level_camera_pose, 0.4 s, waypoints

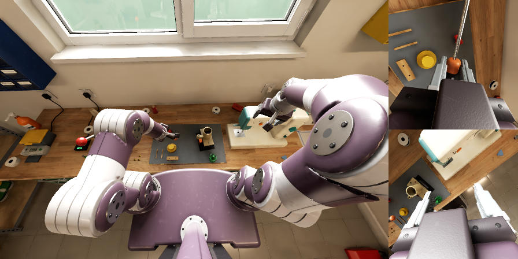R 314 461 335, 15 95 29, 90 -1 -44, 81. L -189 708 402, -8 88 47, 38 -40 83, 27. Base. Camera 891, 0 86 52, 100 0 0
R578615334515595529590499456081 L453677351492588547538460583027 B500500500

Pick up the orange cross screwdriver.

R560618340506594533598501480076 L457672353496571570522432570000
